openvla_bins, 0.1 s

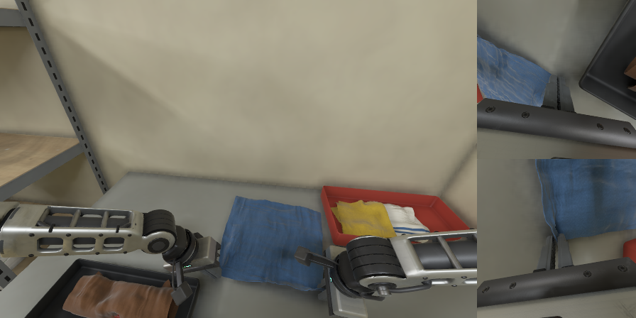R 191 297 454, -5 69 72, 17 -71 69, 7. L -56 275 494, 44 69 58, -90 32 29, 2. Base. Head -6 32. Camera 512, 0 -85 -52

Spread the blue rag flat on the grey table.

129 128 127 128 128 128 39 127 128 128 128 128 128 39 128 128 128 128 128
